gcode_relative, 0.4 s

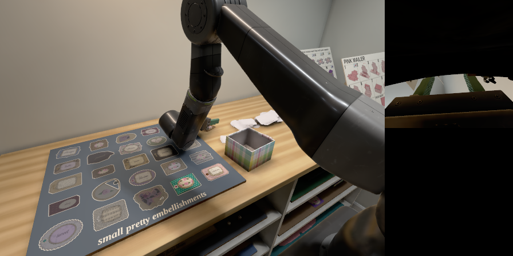R 686 -88 42, 32 -91 -27, 94 33 0, 66. Base. Camera 84 320 403, 77 -41 -49, -48 -88 -1

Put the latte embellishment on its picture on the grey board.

G91 G1 X0.6 Y-0.4 Z9.6 A10.9 B4.2 C0.5 S62.6
